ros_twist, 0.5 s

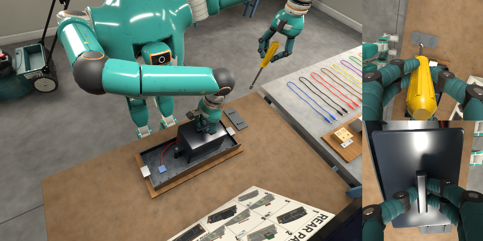R 453 38 184, -4 -1 -100, -100 0 4, 7, tips 0 -13 144, 12 11 146, -12 11 146. L 391 318 364, 0 0 -100, 99 16 0, 13, tips 0 16 145, 12 -12 145, -12 -16 145. Base. Camera 704 -227 742, -46 31 -83, 47 88 6

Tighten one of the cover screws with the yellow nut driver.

right_twist: {linear: {x: 0.001, y: -0.003, z: -0.004}, angular: {x: 0.03, y: 0.00, z: -0.01}}
right_gripper: {position: 0.000}
right_thumb: {thumb_x: 0.000, thumb_y: 0.000, thumb_z: 0.000}
right_index: {index_x: 0.000, index_y: 0.000, index_z: 0.000}
right_middle: {middle_x: 0.000, middle_y: 0.000, middle_z: 0.000}
left_twist: {linear: {x: 0.000, y: 0.000, z: 0.000}, angular: {x: 0.00, y: 0.00, z: 0.00}}
left_gripper: {position: 0.000}
left_thumb: {thumb_x: 0.000, thumb_y: 0.000, thumb_z: 0.000}
left_index: {index_x: 0.000, index_y: 0.000, index_z: 0.000}
left_middle: {middle_x: 0.000, middle_y: 0.000, middle_z: 0.000}
cmd_vel: {linear: {x: 0.000, y: 0.000}, angular: {z: 0.000}}
